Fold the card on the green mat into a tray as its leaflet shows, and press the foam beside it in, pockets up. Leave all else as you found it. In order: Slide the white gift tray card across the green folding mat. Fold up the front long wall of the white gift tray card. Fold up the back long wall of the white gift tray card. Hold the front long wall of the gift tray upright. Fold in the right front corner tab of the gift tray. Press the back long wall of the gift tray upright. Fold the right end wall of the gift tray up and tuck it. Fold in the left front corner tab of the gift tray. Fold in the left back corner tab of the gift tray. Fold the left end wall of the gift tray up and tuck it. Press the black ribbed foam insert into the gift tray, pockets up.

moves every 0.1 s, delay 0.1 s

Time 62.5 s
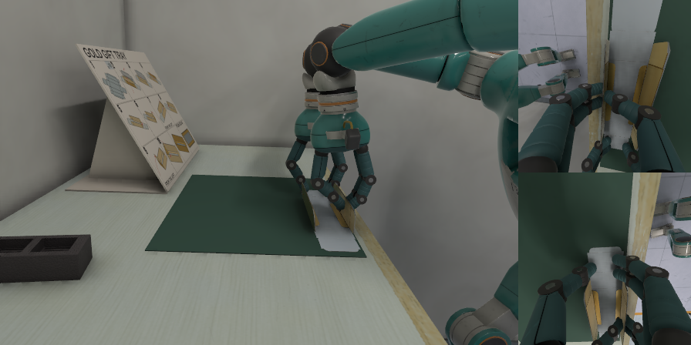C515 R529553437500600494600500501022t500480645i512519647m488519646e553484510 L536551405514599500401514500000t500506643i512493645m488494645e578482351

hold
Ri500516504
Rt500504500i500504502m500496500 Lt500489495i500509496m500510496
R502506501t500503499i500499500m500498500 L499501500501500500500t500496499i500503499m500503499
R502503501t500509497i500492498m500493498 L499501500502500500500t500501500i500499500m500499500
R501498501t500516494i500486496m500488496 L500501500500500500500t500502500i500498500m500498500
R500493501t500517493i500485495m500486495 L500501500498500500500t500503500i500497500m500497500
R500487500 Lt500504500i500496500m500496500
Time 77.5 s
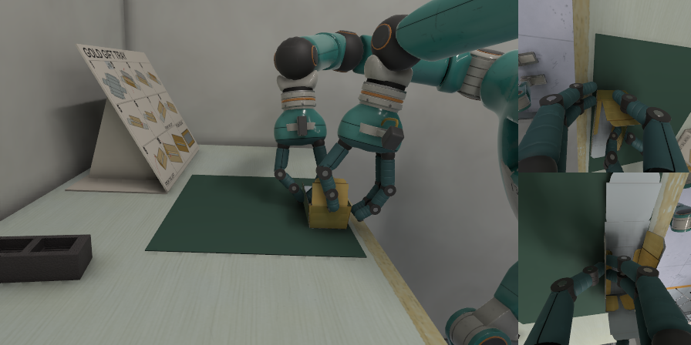C515 R522552418509597479600491501000t500494644i512507646m488506645e549489497 L534547391479598499402479495022t500520645i512481647m488481647e589475332

L499504500m500501500
L499505500
L500504500500500501500
Rt500520489 L501502500500500504500
L502499499500499509500
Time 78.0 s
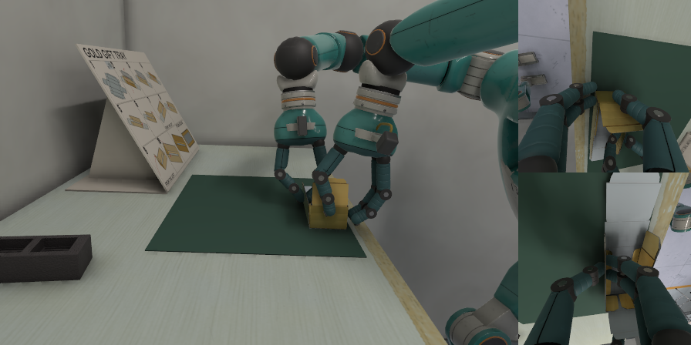C515 R522552418509597479600491501000t500494644i512507646m488506645e549489497 L533549391479598499402479496022t500520645i512481647m488481647e588476333

L503496498500500515500
L504493499501506521500
L503492500502513523500
L502494502503521518500e519501476
L500498502502527510500
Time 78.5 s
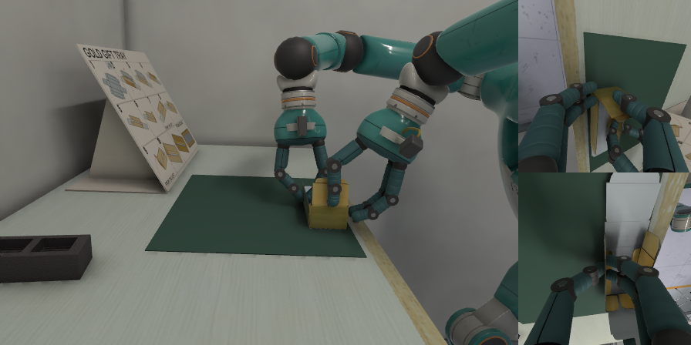C515 R522552418509597479600491501000t500494644i512507646m488506645e549489497 L534546391450587503413450504022t500520645i512481647m488481647e594475325

L498500502501531505500
L498502502501532503500
L498501504499532502500e510501490
L499502505496532501500e503498498
L499501504496531500500
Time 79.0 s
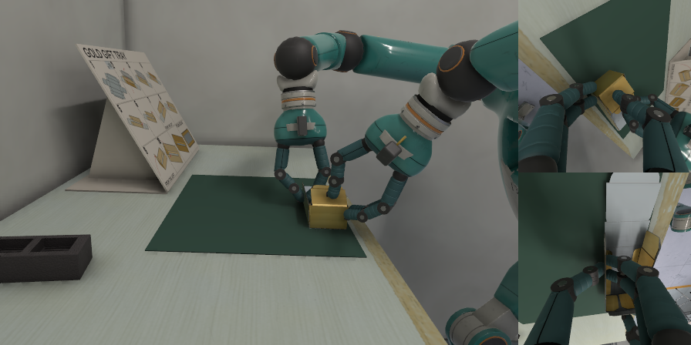C515 R522552418509597479600491501000t500494644i512507646m488506645e549489497 L534546393451581533434441547022t500520645i512481647m488482647e603477316

L500501501496530499500e497516497
L501501500497532499500
L501502498498533499500
L499501498499533499500
L498500498499533500500
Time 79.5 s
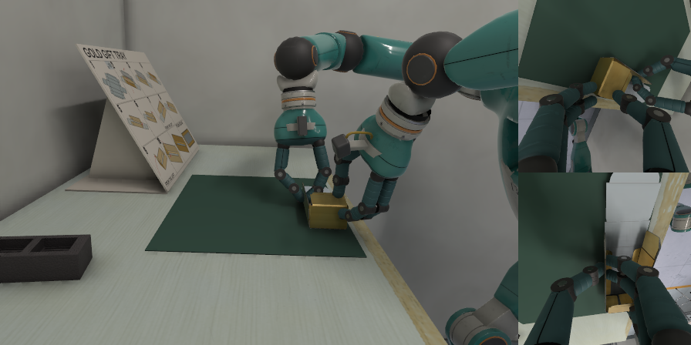C515 R522552418509597479600491501000t500494644i512507646m488506645e549489497 L534547394477584549472446579022t500520645i512481647m488482647e601484315

L494500499497526500500
L489501500495516500500
L487500502496508500500
R501503500500500501500 L488500502497502500500
R501503500500500502500 L491501501494499499500
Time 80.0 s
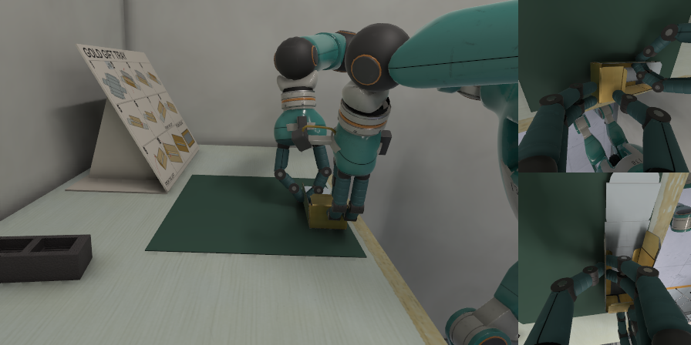C515 R522552418509597479600491501000t500494644i512507646m488506645e549489497 L531547394498587549505451587022t500520645i512481647m488482647e592489322

R501503500500500502500 L494503501491499497500
L497502502492499497500
hold
hold
hold
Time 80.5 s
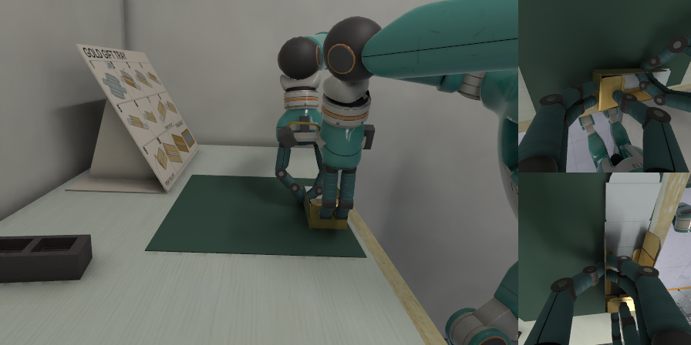C515 R522552418507598479600493500000t500494644i512507646m488506645e550489497 L528548394501592540502460592021t500520645i512481647m488482647e588487328

hold
R501503500500500501500 L499502500496500501500t500499500i500502500m500502500
R501503500500500503500 L499503500491500501500t500495500i500505500m500506500
R501503500500500504500 L499505501487500500500
R501503500500500503500 L499507500485500500500t500495500i500505500m500506500
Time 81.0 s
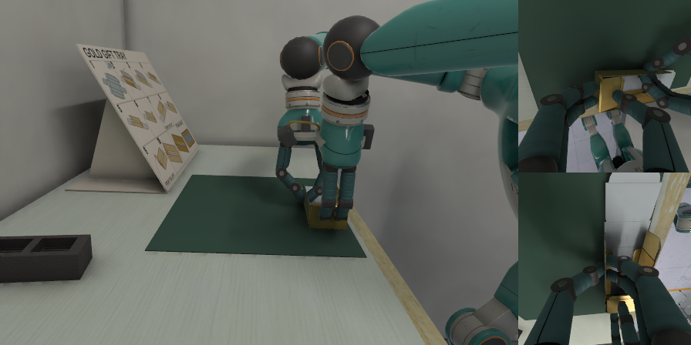C515 R522552418505598479600495500000t500494644i512507646m488506645e550488498 L528548394500594534502466594019t500519645i512483647m488483647e587486330

R501503500500500503500 L499506499486500501500t500495500i500505500m500506500e492488519
R501503500500500504500 L500505498488500501500t500495500i500505500m500506500
R501503500501500503500 L500504499489500501500t500501500i500505500m500501500
R501502500501500502500 L500503499490500500500t500501500i500505500
R501502501500500502500 L499502500492500500500i500505500
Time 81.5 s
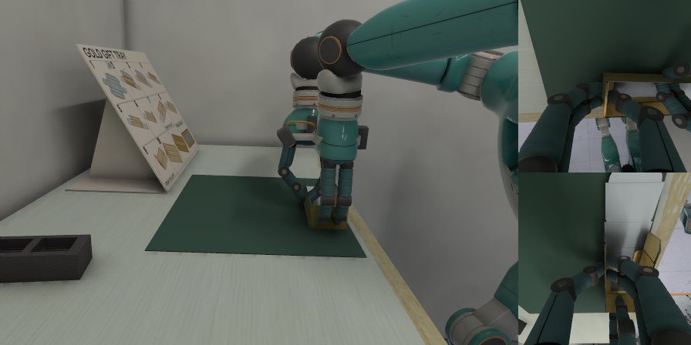C515 R522552418498598480600502500000t500494644i512507646m488506645e550487499 L528551393500600510502490599005t500513646i512490647m488491647e583481339

R501501501500500502500 L500501502493500501500t500499500i500501500m500502500
R501501500500500502500 Lt500490496i500506497m500509497
R501500500500500502500 Lt500482492i500511494m500515494
Lt500478488i500516491m500518491
R500501500500500501500 Lt500481490
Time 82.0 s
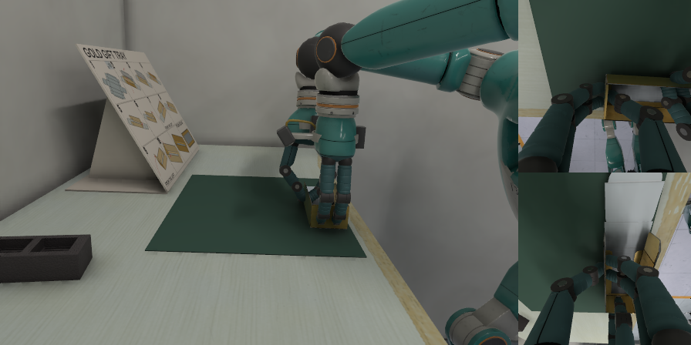C515 R522551418494598480600506500000t500494645i512507646m488506645e550487500 L528552393499600500502500600000t500510644i512494646m488494646e581479343

Li500515492m500516492
hold
Rt500515492i500487494m500488494
R500501500501500500500t500505497i500495498m500496498
R500500500502500500500t500499500i500501500m500501500
R499501500500500500500t500498500i500502500m500502500
